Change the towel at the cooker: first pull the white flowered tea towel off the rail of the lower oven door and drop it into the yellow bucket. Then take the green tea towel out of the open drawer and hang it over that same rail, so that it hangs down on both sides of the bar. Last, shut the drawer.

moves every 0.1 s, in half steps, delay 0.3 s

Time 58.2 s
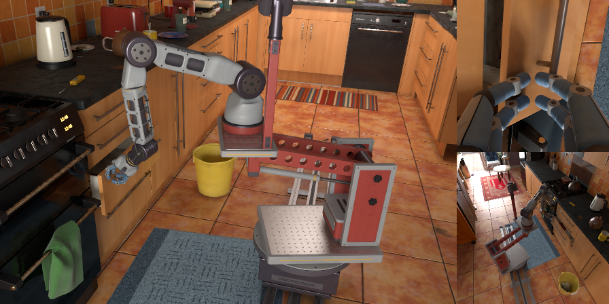C526 R385724646438570537574567497005t519490646i518511647m482510647r482487647e424586623

R458500514501496503500r500497501
R459500512501496503500r500498501
R464500512
R477500508502498501500r500498501
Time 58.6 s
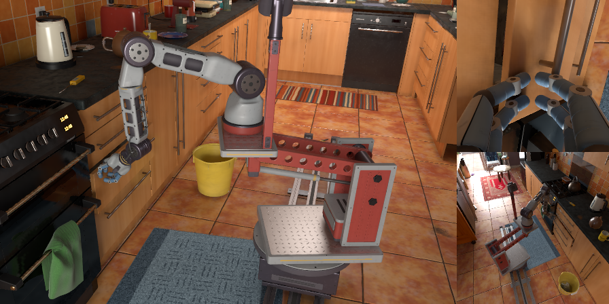C526 R377724648435568535572569500005t519490646i518511647m482510647r482487647e422587628

Rr500501500
R501502498r500503499
hold
Rr500502499
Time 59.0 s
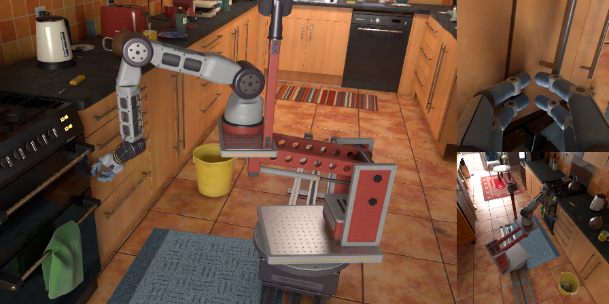C526 R371724650434567534572570502005t519490646i518511647m482510647r482486648e421588631

hold
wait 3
R520490488499502497500t500496501i500504500m500504500r500497500
R544478478497502494500t500492501i500507500m500508500r500493500
R567462466495504493500t500490500i500510500m500510500r500490500
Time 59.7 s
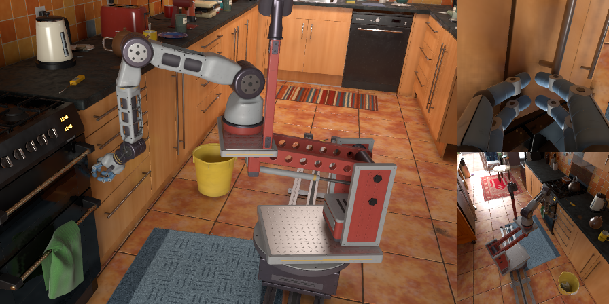C526 R372724649434567534572570502005t519490646i518511647m482510647r482489647e421588630

R582454463496506491500t500489500i500511500m500511500r500489500
R592448452496506491500t500490500i500511500m500511500r500489500
R595448451494504490500t500493500
R591448454496502491500
